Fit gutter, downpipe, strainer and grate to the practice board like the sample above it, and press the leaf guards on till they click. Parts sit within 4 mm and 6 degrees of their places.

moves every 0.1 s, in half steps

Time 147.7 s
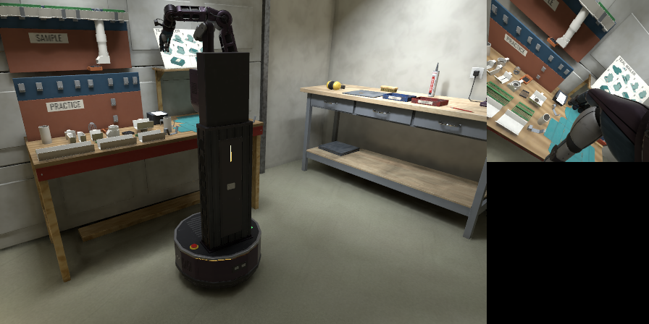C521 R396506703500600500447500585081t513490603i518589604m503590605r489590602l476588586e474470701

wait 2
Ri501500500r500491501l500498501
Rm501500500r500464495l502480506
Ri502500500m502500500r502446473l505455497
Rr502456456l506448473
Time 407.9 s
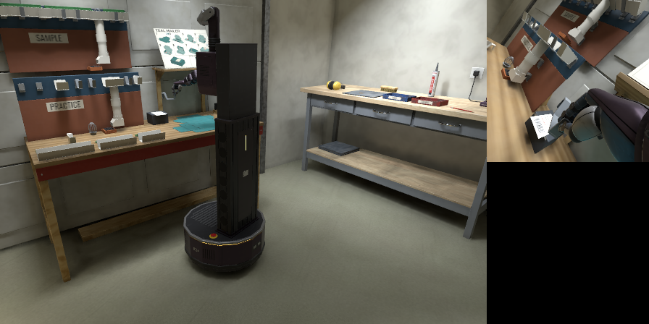C521 R386579797461591513413459527000t513534603i520543606m505544605r492535548l482534543e487545807

hold
hold
B500503500
B501508500
B501514500
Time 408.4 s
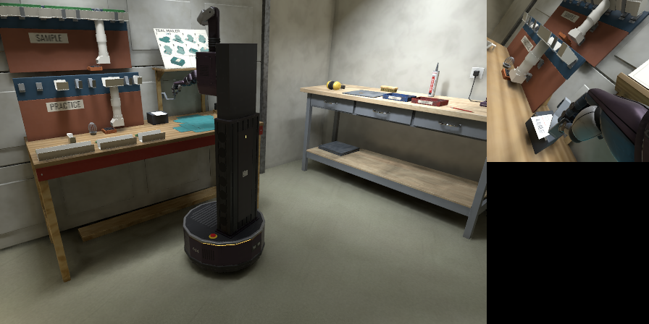C521 R385579796461591513413459526000t513534603i520543606m505544605r492535548l482535543e486545805

B501520500
B502526500
B503530500
B503536500
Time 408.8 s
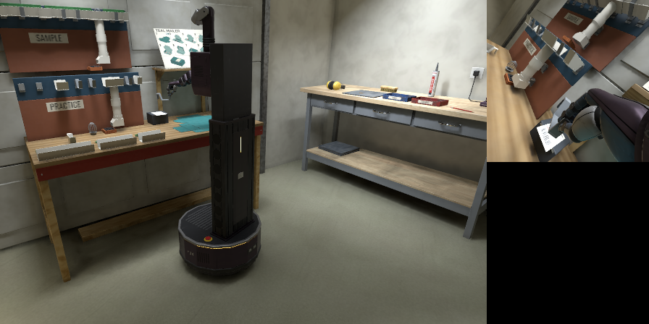C521 R378579787461591513413459526000t513534603i520543606m505544605r492535548l482535543e479545798

B503540500
B503545500
B504550500
B504554500
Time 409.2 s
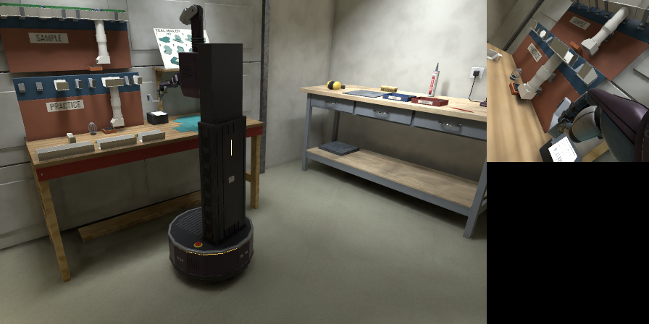C521 R365579773461591513413459526000t513534603i520543606m505544605r492535548l482535543e466545783

B505558499
B505561499
B505564500
B505567500
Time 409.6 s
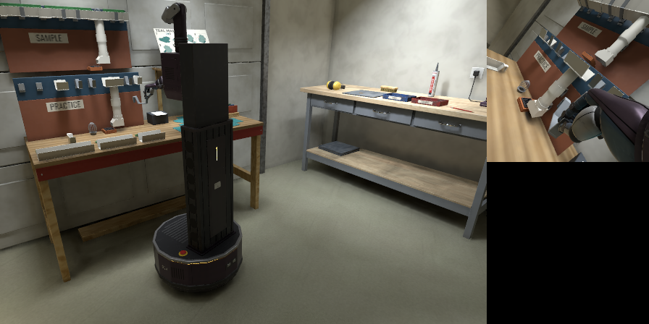C521 R349579756461591513413459526000t513534603i520543606m505544605r492535548l482535543e448545764

B505570500
B505572500
B505573500
B506573500
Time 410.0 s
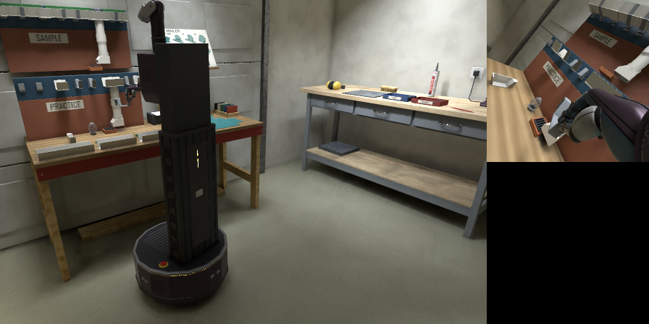C521 R329579733461591513413459526000t513534603i520543606m505544605r492535548l482535543e428545741

Rt510544464i491471481m497474480r500501499l500501500 B506574500
B506572500
B506573499
B506573499
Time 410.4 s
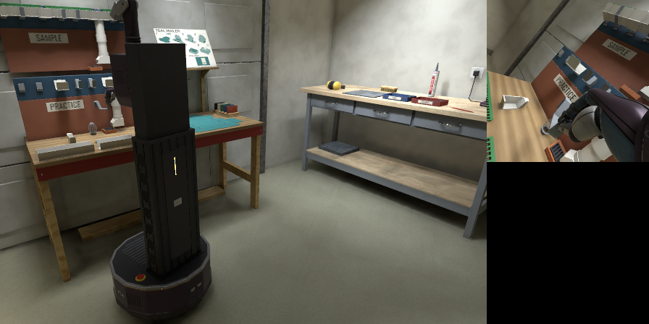C521 R304579707461591513413459527000t513534604i520543606m505543605r492536547l481535543e406545717

B505571500
B505569500
B505567500
B505564500
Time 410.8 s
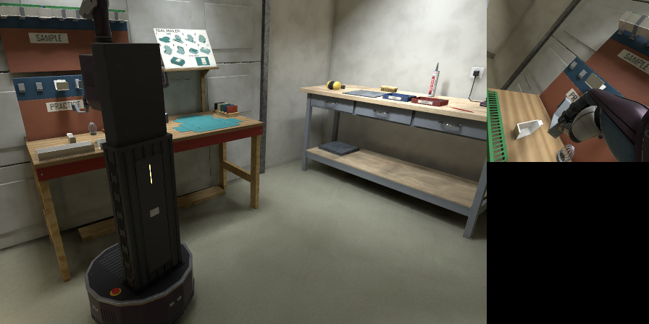C521 R284579684461591513413459527000t513534604i520543606m505543605r492536547l481535543e386545694

B505560500
B504557500
B504554500
R500498497 B504549500
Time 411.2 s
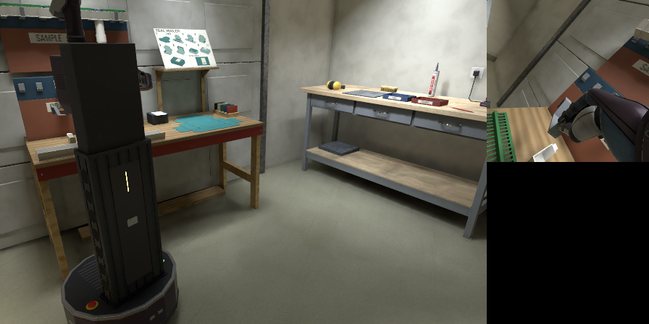C521 R267579666461591513413459527000t513534604i520543606m505543605r492536547l481535543e368545675

B503544500
B503540500
B503535499
B502530499
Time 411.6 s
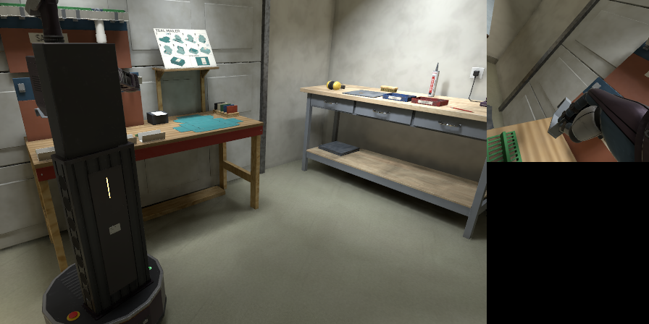C521 R255579652461591513413459527000t513534604i520543606m505543605r492536547l481535543e356545662

B502524500
B502519500
B501513500
B500507500
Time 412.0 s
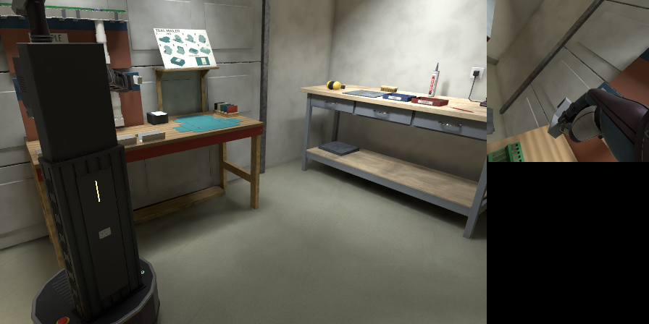C521 R249579646461591513413459527000t513534604i520543606m505543605r492536547l481535543e351545656

hold
hold
hold
hold
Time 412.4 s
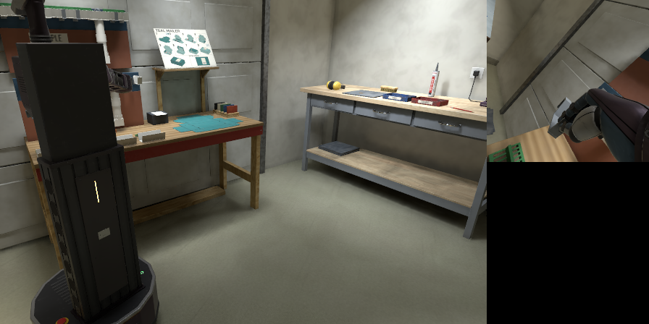C521 R249579646461591513413459527000t513534604i520543606m505543605r492536547l481535543e350545655

hold
hold
hold
R492480515500508500500
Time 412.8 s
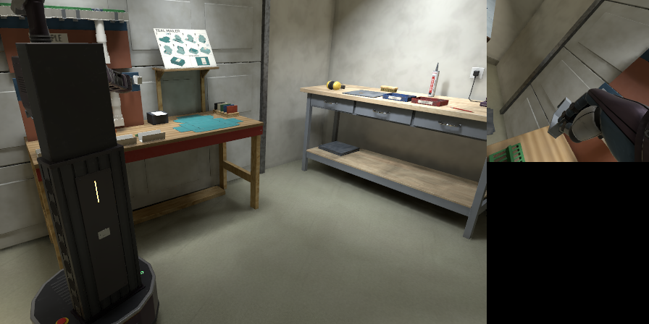C521 R249579646461591513413459527000t513534604i520543606m505543605r492536547l481535543e350545655

R485460532501518501500
R477442549501526501500
R474434560501530501500
R471428563502532504500
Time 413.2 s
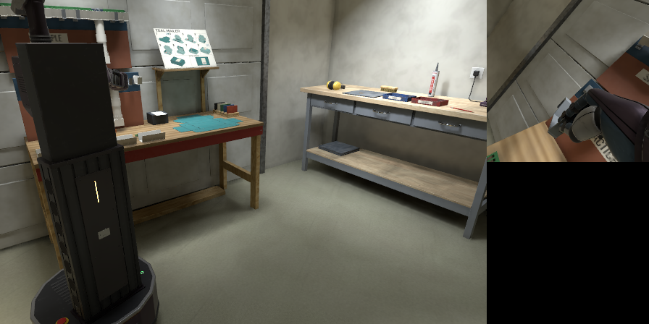C521 R244568656463591520419458541000t513534604i520543606m505543605r492536547l481535543e345542656

R471426563502532504500
R473426564503534503500
R473428564501534501500e448466499
R470430564503532503500e445462496
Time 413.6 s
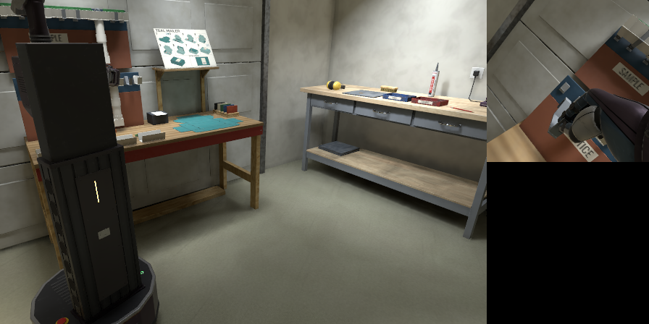C521 R239555668467590528430457556000t513534604i520543606m505543605r492536547l481535543e335536656

R467434564503530503500
R465448563503524503500
R463464563501518501500
R462478560501512501500
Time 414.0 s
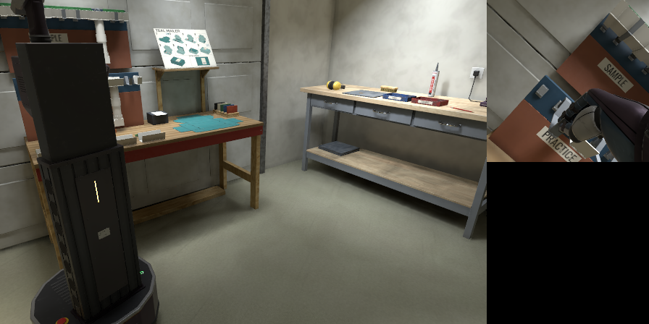C521 R231542684472590534444456570000t513534604i520543606m505543605r492536547l481535543e323530654

R465490552
R472498537504504501500
R482502524
R487502512501500501500
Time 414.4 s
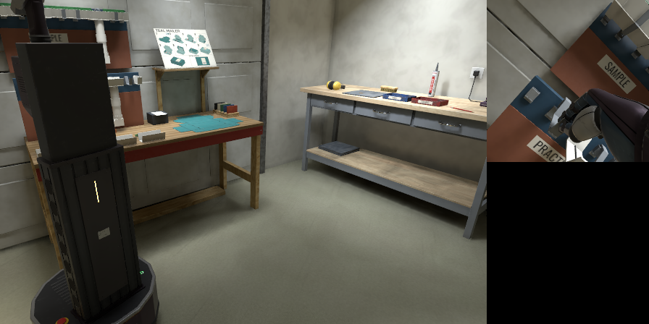C521 R225541693473589536446455571000t513534604i520543606m505543605r492536547l481535543e315529651

R493500505
R497498500
hold
hold
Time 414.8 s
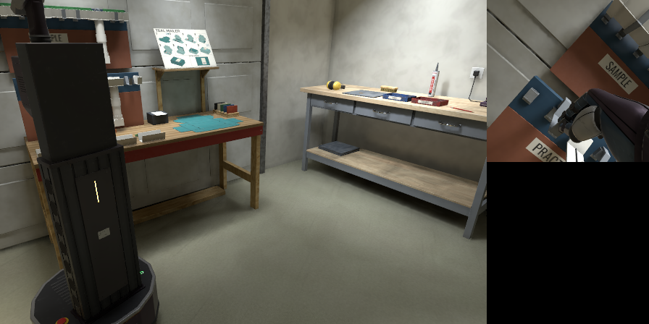C521 R224542695473589536446455571000t513534604i520543606m505543605r492536547l481535543e314528650

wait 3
R502498494
hold
R503498497t509544465i490471480
hold
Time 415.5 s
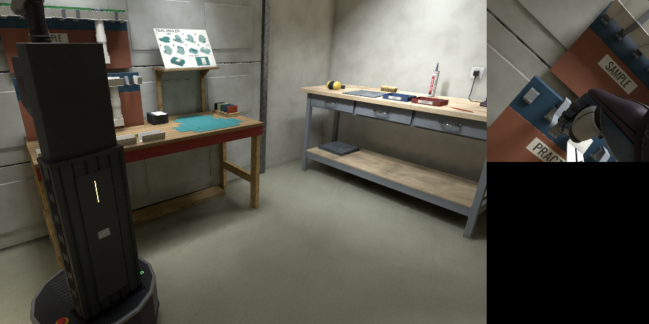C521 R224542694473589536446455571000t513534604i520543606m505543605r492536547l481535543e314529651

hold
R496502502497500500500
R495504506496500502500
R495506503
